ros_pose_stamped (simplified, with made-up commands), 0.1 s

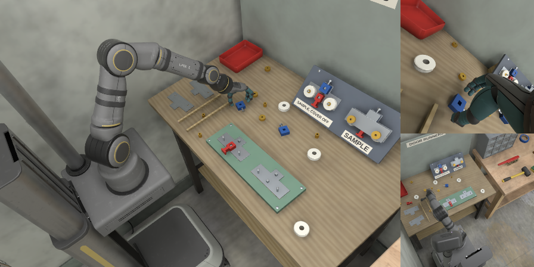R 556 14 33, 0 0 -100, 95 -31 0, 49, tips 13 8 105, 18 69 105, 4 70 105. Base. Camera 70 -662 891, 25 59 -77, 80 -57 -17
pose: {position: {x: 0.5564, y: 0.0136, z: 0.0331}, orientation: {x: -0.809, y: -0.588, z: -0.002, w: 0.000}}
gripper: {position: 0.0491}
thumb: {thumb_x: 0.0129, thumb_y: 0.0077, thumb_z: 0.1047}
index: {index_x: 0.0178, index_y: 0.0690, index_z: 0.1052}
middle: {middle_x: 0.0036, middle_y: 0.0699, middle_z: 0.1052}
base: {forward: 0.0000, left: 0.0000, turn_left: 0.000}

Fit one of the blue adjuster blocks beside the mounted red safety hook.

pose: {position: {x: 0.5563, y: 0.0142, z: 0.0218}, orientation: {x: -0.809, y: -0.588, z: -0.002, w: 0.001}}
gripper: {position: 0.0416}
thumb: {thumb_x: 0.0129, thumb_y: 0.0117, thumb_z: 0.1047}
index: {index_x: 0.0178, index_y: 0.0640, index_z: 0.1052}
middle: {middle_x: 0.0036, middle_y: 0.0649, middle_z: 0.1052}
base: {forward: -0.0001, left: 0.0001, turn_left: 0.000}
